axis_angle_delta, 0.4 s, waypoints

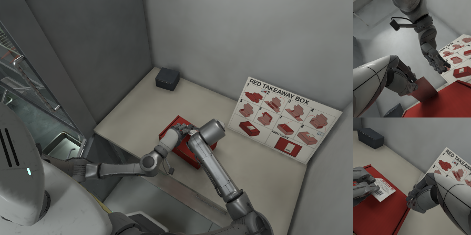R 628 -146 941, -6 7 -100, 100 5 -5, 0, tips 18 44 134, 25 55 135, 7 54 135, -11 55 131. L 587 -42 952, 84 -10 -53, -53 6 -85, 0, tips 17 -43 134, 25 -57 135, 7 -58 135, -12 -51 131. Base. Camera 119 -300 1827, 48 32 -82, 53 -85 -2

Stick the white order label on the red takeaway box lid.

right position: 0.0 0.1 0.0; rotation: -0.96 0.28 0.04 0.1; gripper: 0.1; thumb: 0.0 0.3 -0.1; index: 0.0 -0.2 -0.1; middle: 0.0 0.0 -0.1; ring: 0.0 0.1 0.0
left position: 0.1 0.0 0.0; rotation: -0.15 -0.86 0.49 0.4; gripper: 1.3; thumb: -0.2 0.9 0.0; index: 0.0 -0.8 0.0; middle: 0.0 -0.8 0.0; ring: 0.0 -1.0 0.0
base: 0.0 0.0 0.0
